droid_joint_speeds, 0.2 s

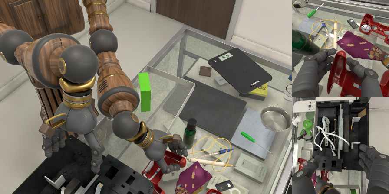R joints 86 -18 34 -26 -109 156, 771 -114 253, 25 -33 -91, -85 -52 -5, 100, tips 0 -60 145, 23 58 147, 0 58 147, -23 58 147. L joints 66 -17 27 -46 -79 150, 819 166 29, 39 53 -75, 71 -69 -12, 29, tips 0 23 144, 23 -20 146, 0 -24 146, -23 -25 147. Torso joints 757. Camera 1135 -135 868, -54 32 -78, 51 86 0

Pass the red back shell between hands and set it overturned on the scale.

[0.00, 0.00, 0.00, 0.00, 0.00, 0.00, 0.21, 0.000, 0.000, 0.000, 0.000, 0.000, 0.000, 0.000, 0.000, 0.000, 0.000, 0.000, 0.000, -0.03, -0.01, 0.06, 0.00, -0.03, -0.02, 0.89, 0.000, 0.000, 0.000, 0.000, 0.000, 0.000, 0.000, 0.005, 0.000, 0.000, 0.000, 0.000, 0.000]
